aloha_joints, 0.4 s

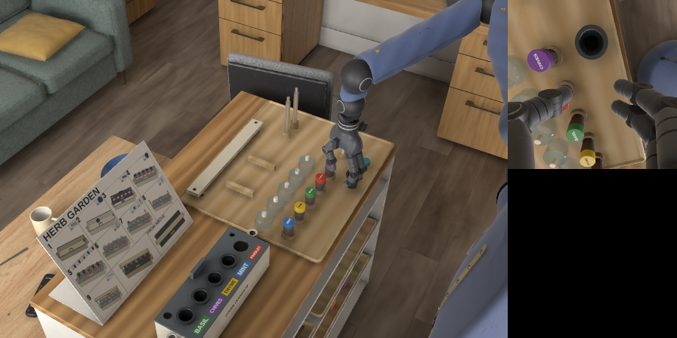R joints 120 60 -130 125 -71 5 -9, 597 -390 108, 0 1 -100, -93 36 0, 52, tips 0 -38 177, 15 37 178, -15 37 178. Torso joints 666. Base. Camera 131 930 1407, 37 -63 -68, -86 -51 0
[2.099, 1.052, -2.267, 2.177, -1.239, 0.080, -0.152, 0.34, 0.000, -0.038, 0.177, 0.015, 0.037, 0.178, -0.015, 0.037, 0.178, 0.666, 0.000, 0.000, 0.000]

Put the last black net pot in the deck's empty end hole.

[2.107, 1.165, -2.294, 2.154, -1.278, 0.044, -0.280, 0.34, 0.000, -0.038, 0.177, 0.015, 0.036, 0.178, -0.015, 0.037, 0.178, 0.666, 0.000, 0.000, 0.000]
